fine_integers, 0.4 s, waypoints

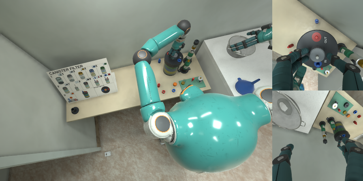R 378 -353 367, 51 28 -81, -47 88 0, 126, tips 0 -75 146, 12 74 147, -12 74 147. L 493 -34 212, 0 0 -100, 49 -87 0, 47, tips 0 33 145, 12 -32 147, -12 -31 147. Base. Camera -29 295 988, 38 0 -93, -21 -97 -8
37848,-35347,36726,-6190,24578,2037,12610,0,-7491,14557,1152,7365,14673,-1151,7367,14672,49338,-3392,21162,-30355,-8037,-75,4688,0,3261,14527,1152,-3154,14700,-1151,-3122,14675,0,0,0

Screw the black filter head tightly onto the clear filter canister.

37807,-35359,36798,-6192,24584,2035,12610,0,-7487,14559,1152,7360,14675,-1151,7360,14675,49258,-3458,21058,-23421,-20883,-67,4704,0,3242,14527,1151,-3223,14692,-1151,-3133,14668,15,51,2
